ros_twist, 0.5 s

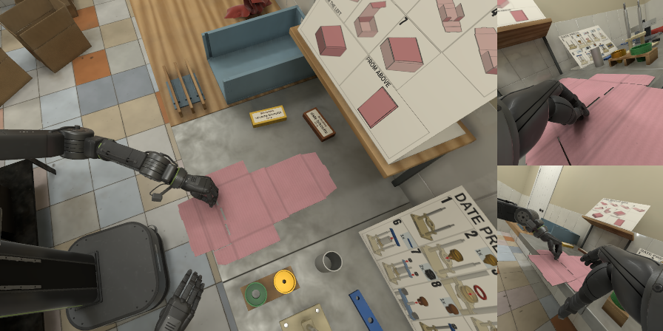R 484 -223 917, 20 55 -81, 72 48 50, 81, tips 13 -10 103, 18 89 104, 3 90 105, -11 90 102, -24 88 86. L 605 -10 837, 20 -47 -86, -90 26 -35, 0, tips 12 -48 99, 18 -38 104, 4 -39 104, -10 -44 102, -24 -44 92. Base. Camera 663 -264 1641, 11 39 -92, 95 -31 -2

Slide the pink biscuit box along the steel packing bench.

right_twist: {linear: {x: 0.003, y: 0.000, z: -0.002}, angular: {x: 0.00, y: 0.00, z: 0.00}}
right_gripper: {position: 0.081}
right_thumb: {thumb_x: 0.000, thumb_y: 0.000, thumb_z: 0.000}
right_index: {index_x: 0.000, index_y: 0.000, index_z: 0.000}
right_middle: {middle_x: 0.000, middle_y: 0.000, middle_z: 0.000}
right_ring: {ring_x: 0.000, ring_y: 0.000, ring_z: 0.000}
right_little: {little_x: 0.000, little_y: 0.000, little_z: 0.000}
left_twist: {linear: {x: 0.003, y: 0.000, z: -0.002}, angular: {x: 0.00, y: 0.00, z: 0.00}}
left_gripper: {position: 0.000}
left_thumb: {thumb_x: -0.008, thumb_y: 0.049, thumb_z: 0.033}
left_index: {index_x: 0.003, index_y: -0.027, index_z: 0.016}
left_middle: {middle_x: -0.002, middle_y: -0.015, middle_z: 0.009}
left_ring: {ring_x: -0.002, ring_y: -0.006, ring_z: 0.003}
left_little: {little_x: 0.000, little_y: 0.000, little_z: 0.000}
cmd_vel: {linear: {x: -0.050, y: 0.014}, angular: {z: 0.000}}
